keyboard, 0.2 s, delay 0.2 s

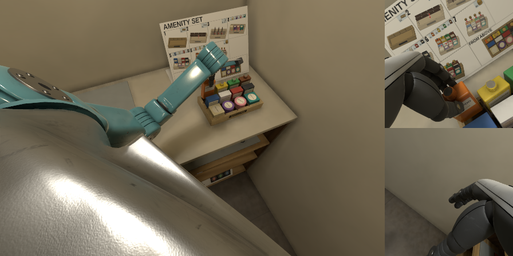R 312 738 -196, 0 100 0, 93 0 36, 96, tips 15 -12 123, 21 106 124, 4 106 125. L 66 481 524, 19 98 7, 37 0 -93, 22, tips 16 -28 124, 24 -65 125, 6 -65 125. Base. Head 40 58. Camera 1469, 0 85 53, 100 0 0

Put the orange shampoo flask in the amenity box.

L> x14
